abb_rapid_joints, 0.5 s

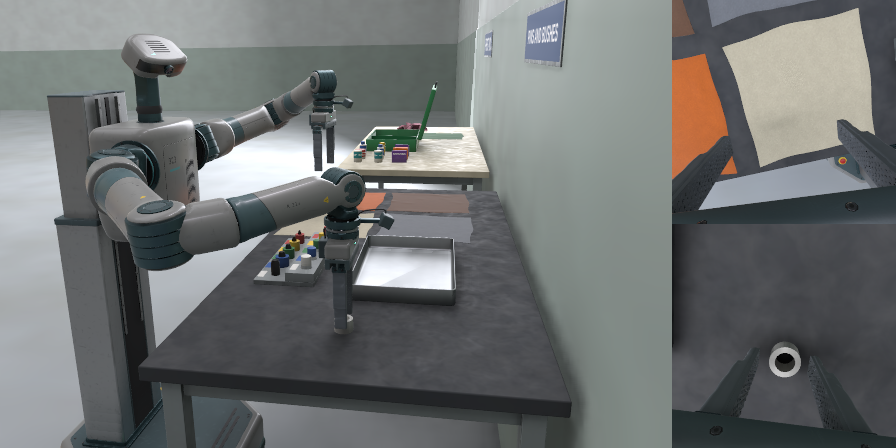R joints 84 54 -78 98 87 -97 42, 616 -366 33, 0 0 -100, 1 -100 0, 60. L joints 110 77 -82 122 109 -110 44, 422 434 191, 0 0 -100, -9 -100 0, 128. Torso joints 561. Base. Camera 799 -1440 534, -17 95 -28, 98 18 -1
T_ROB_R: MoveAbsJ [83.6,54.4,-77.8,97.8,87.0,-97.1,42.4], vmax, fine, tool0;
T_ROB_R: g_MoveTo 59.6;
T_ROB_L: MoveAbsJ [109.7,76.6,-81.9,121.9,109.0,-110.5,43.9], vmax, fine, tool0;
T_ROB_L: g_MoveTo 128.0;
Set_torso [560.7];
Set_base [0.0,0.0,0.0];

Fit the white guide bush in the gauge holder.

T_ROB_R: MoveAbsJ [82.2,54.4,-78.1,97.8,86.1,-95.8,42.8], vmax, fine, tool0;
Set_base [0.1,-0.1,0.0];
